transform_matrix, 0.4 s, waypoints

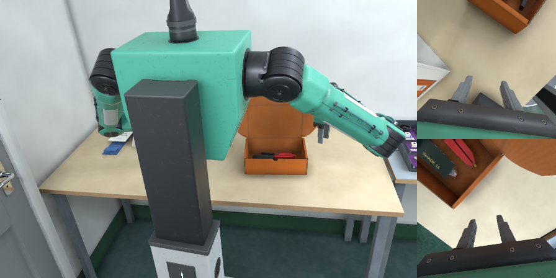R 549 -376 152, 0 0 -100, 90 -44 0, 41. L 424 84 122, 14 -6 -99, -85 -52 -8, 57. Base. Camera -790 -344 925, 82 29 -50, 29 -95 -9
right matrix: 0.438 0.899 -0.004 0.549 0.899 -0.438 0.000 -0.376 -0.001 -0.004 -1.000 0.152; gripper: 0.041
left matrix: 0.511 -0.849 0.138 0.424 -0.850 -0.522 -0.063 0.084 0.125 -0.085 -0.988 0.122; gripper: 0.057
base: 0.000 0.000 0.000

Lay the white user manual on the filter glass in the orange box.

right matrix: 0.438 0.899 -0.004 0.549 0.899 -0.438 -0.001 -0.375 -0.003 -0.003 -1.000 0.152
left matrix: 0.676 -0.707 0.209 0.376 -0.710 -0.700 -0.073 0.230 0.198 -0.100 -0.975 0.124
